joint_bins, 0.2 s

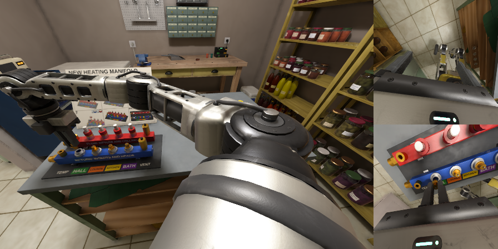R joints 87 20 -78 57 -98 97 98, 579 -154 107, 0 0 -100, -88 -47 0, 12. L joints -7 128 38 115 136 -95 43, 306 264 318, 0 0 -100, 0 -100 0, 110. Torso joints 382. Base. Head -62 38. Camera 81 -76 427, 37 -69 -62, -88 -47 0

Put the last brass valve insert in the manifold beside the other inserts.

126 127 127 127 127 126 128 18 128 128 128 128 128 128 128 255 128 128 128 128 128 128
